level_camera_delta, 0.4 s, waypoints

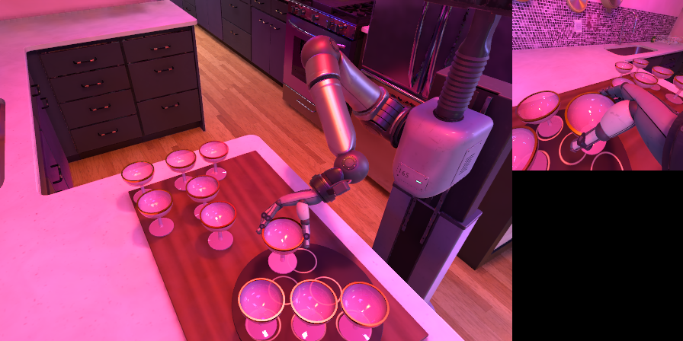R 55 561 470, -27 71 -65, -92 0 38, 81, tips 12 -12 103, 18 89 104, 3 80 106, -10 80 102. Base. Camera 1623, 0 63 77, 100 0 0

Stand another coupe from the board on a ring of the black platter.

R508507477500497500488t501531504i498481504m501490499r500500500 B500500500
